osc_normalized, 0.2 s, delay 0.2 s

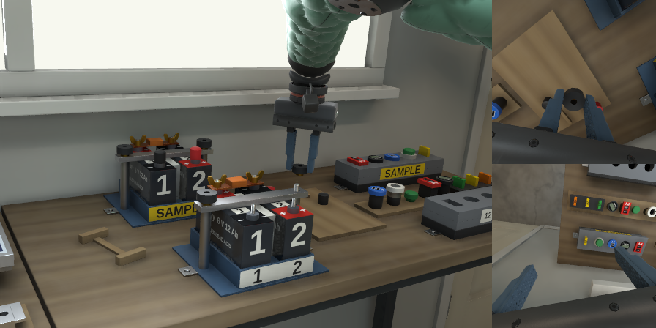R 660 -301 344, 0 0 -100, 0 100 0, 110. L 794 175 102, 1 0 -100, 92 39 1, 29. Base. Camera 250 1045 400, 59 -76 -29, -78 -63 6

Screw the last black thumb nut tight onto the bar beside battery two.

[0.000, 0.000, 0.000, 0.000, 0.000, 0.000, -1.00, -0.119, 0.195, 0.078, 0.001, -0.011, 0.655, 0.98, 0.000, 0.000, 0.000]
